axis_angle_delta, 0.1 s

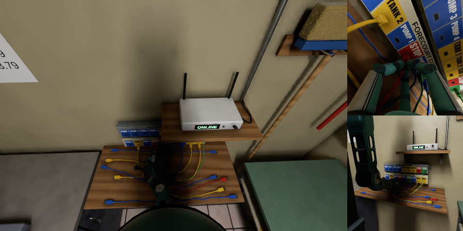R 545 92 953, 99 -5 -9, 0 -87 50, 5, tips 0 -11 152, 9 5 153, -9 5 153. Base. Camera 110 -2 1733, 68 -2 -73, -3 -100 0

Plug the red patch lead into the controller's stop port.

position: 0.0 0.0 0.0; rotation: -0.02 -0.69 0.73 0.1; gripper: 0.0; thumb: 0.0 0.5 0.0; index: 0.0 0.0 0.0; middle: 0.5 -0.3 0.0
